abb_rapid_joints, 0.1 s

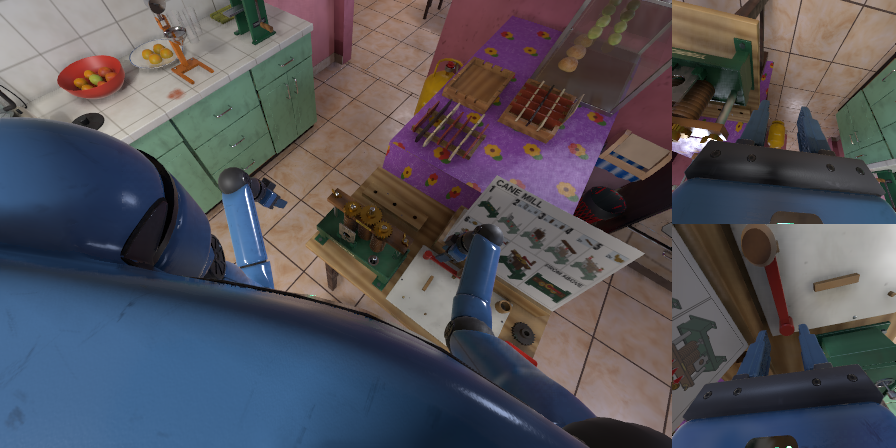R joints 5 17 67 12 -82 -79, 541 -209 864, 5 20 -98, -96 29 1, 41. L joints 40 -3 116 21 -97 -49, 421 395 1014, 41 -11 -90, 26 97 0, 41. Torso joints 825. Base. Camera 87 26 1731, 41 19 -89, 41 -91 0
T_ROB_R: MoveAbsJ [4.7,16.7,67.3,11.8,-82.1,-79.2], vmax, fine, tool0;
T_ROB_R: g_MoveTo 41.2;
T_ROB_L: MoveAbsJ [39.5,-3.3,116.5,20.7,-97.4,-48.8], vmax, fine, tool0;
T_ROB_L: g_MoveTo 40.8;
Set_torso [825.4];
Set_base [0.0,0.0,0.0];

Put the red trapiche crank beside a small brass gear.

T_ROB_R: MoveAbsJ [5.4,18.0,60.3,12.3,-76.8,-84.2], vmax, fine, tool0;
Set_base [0.0,0.2,0.0];
